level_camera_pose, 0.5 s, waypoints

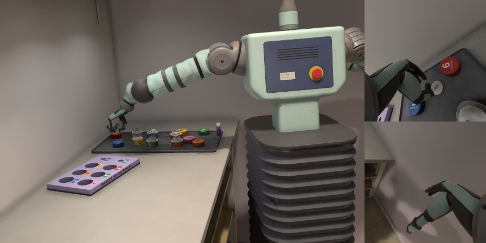R 476 380 1866, 0 100 0, -7 1 100, 81, tips 13 -10 103, 18 89 104, 3 90 105. L -326 500 1820, 0 100 0, 99 0 13, 5, tips 15 -27 90, 15 -52 92, 5 -36 62. Base. Camera 544, -2 25 97, 100 8 0
R619595717500600500493501600081t500500500i500500500m500500500 L419625705500600500599500513005t500500500i500500500m500500500 B500500500

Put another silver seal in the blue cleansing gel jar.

L418634705500600500599500513005m500499500
